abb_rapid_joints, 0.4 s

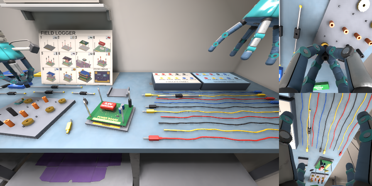R joints 80 72 -74 98 -73 80 75, 467 -302 206, -4 18 -98, -83 54 13, 126, tips 0 -73 123, 72 0 123, 0 72 123, -72 0 123. L joints 76 77 -90 91 -83 70 -88, 473 432 111, 0 1 -100, -44 -90 -1, 6, tips 0 10 123, 10 0 123, 0 -9 124, -9 0 123. Torso joints 507. Base. Head 0 34. Camera 165 0 269, 82 0 -57, 0 -100 0
T_ROB_R: MoveAbsJ [79.8,72.2,-74.2,98.3,-73.2,80.5,75.2], vmax, fine, tool0;
T_ROB_R: g_MoveTo 126.1;
T_ROB_R: Set_thumb [0.0,-72.6,123.2];
T_ROB_R: Set_index [72.4,0.0,123.3];
T_ROB_R: Set_middle [0.0,72.4,123.3];
T_ROB_R: Set_ring [-72.4,0.0,123.3];
T_ROB_L: MoveAbsJ [76.4,76.8,-89.6,91.3,-82.5,69.7,-87.9], vmax, fine, tool0;
T_ROB_L: g_MoveTo 6.0;
T_ROB_L: Set_thumb [0.0,10.1,122.7];
T_ROB_L: Set_index [10.5,0.0,122.9];
T_ROB_L: Set_middle [0.0,-9.3,123.6];
T_ROB_L: Set_ring [-9.1,0.0,123.3];
Set_torso [507.2];
Set_base [0.0,0.0,0.0];
Set_head [0.1,34.4];

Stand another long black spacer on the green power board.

T_ROB_R: MoveAbsJ [79.9,72.2,-74.1,98.2,-73.1,80.7,75.2], vmax, fine, tool0;
T_ROB_R: Set_index [72.3,0.0,123.3];
T_ROB_R: Set_ring [-72.3,0.0,123.3];
T_ROB_L: MoveAbsJ [83.9,75.9,-91.0,103.9,-82.8,72.5,-70.3], vmax, fine, tool0;
T_ROB_L: g_MoveTo 0.0;
T_ROB_L: Set_thumb [0.0,1.1,117.6];
T_ROB_L: Set_index [-2.6,0.0,115.7];
T_ROB_L: Set_middle [0.0,4.9,115.2];
T_ROB_L: Set_ring [5.2,0.0,115.0];
Set_torso [505.3];
